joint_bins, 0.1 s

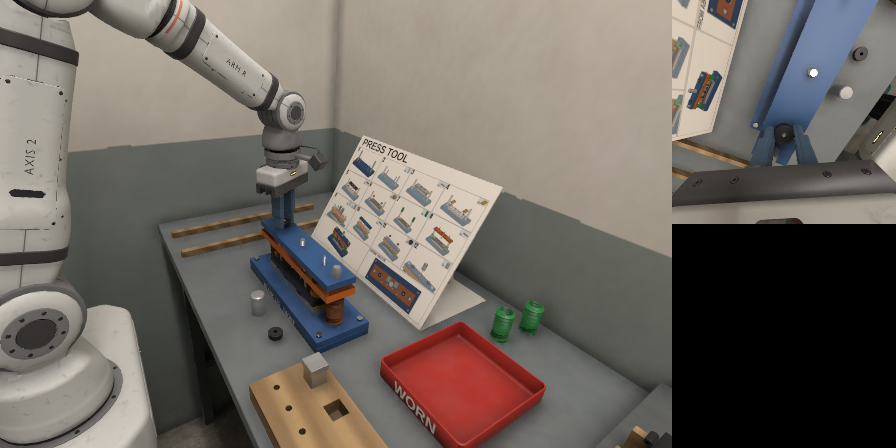R joints -17 11 114 0 55 -103, 480 129 144, 0 0 -100, -87 -49 0, 24. Torso joints 410. Base. Camera 187 -529 490, 48 76 -44, 85 -52 4

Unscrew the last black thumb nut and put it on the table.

127 128 128 127 127 85 0 128 128 128 128
